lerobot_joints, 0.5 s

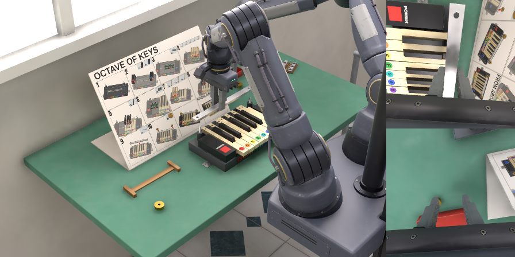R joints 10 50 35 79 -52 69 -133, 569 -139 93, 9 -1 -100, 13 99 0, 40. L joints -25 36 -3 94 -20 59 124, 464 68 121, 0 1 -100, 100 0 0, 19. Torso joints 470. Base. Camera -578 1160 1132, 59 -56 -59, -70 -72 -2
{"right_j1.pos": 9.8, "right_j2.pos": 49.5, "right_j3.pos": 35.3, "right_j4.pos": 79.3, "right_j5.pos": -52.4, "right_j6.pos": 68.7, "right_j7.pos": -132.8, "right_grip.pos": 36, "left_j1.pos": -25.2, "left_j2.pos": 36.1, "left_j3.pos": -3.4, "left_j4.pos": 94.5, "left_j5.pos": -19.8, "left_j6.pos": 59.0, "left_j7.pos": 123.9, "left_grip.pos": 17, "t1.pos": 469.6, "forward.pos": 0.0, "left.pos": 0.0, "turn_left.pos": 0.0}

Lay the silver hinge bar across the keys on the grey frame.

{"right_j1.pos": 11.7, "right_j2.pos": 56.8, "right_j3.pos": 34.0, "right_j4.pos": 62.4, "right_j5.pos": -49.8, "right_j6.pos": 76.8, "right_j7.pos": -143.8, "right_grip.pos": 36, "left_j1.pos": -25.8, "left_j2.pos": 38.8, "left_j3.pos": -3.7, "left_j4.pos": 94.9, "left_j5.pos": -20.0, "left_j6.pos": 56.1, "left_j7.pos": 125.3, "left_grip.pos": 9, "t1.pos": 469.7, "forward.pos": 0.0, "left.pos": 0.0, "turn_left.pos": 0.0}
